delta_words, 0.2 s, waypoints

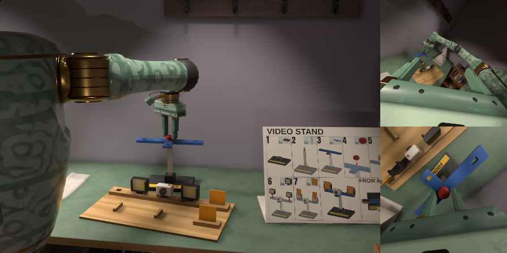R -69 430 1430, -1 100 0, -75 -1 66, 35. L -606 140 1210, 97 10 20, 22 -39 -89, 110. Camera 626, 0 27 96, 100 -1 0

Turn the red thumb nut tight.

R left 1 up 1 ccw 50 L right 0 tipaway 0
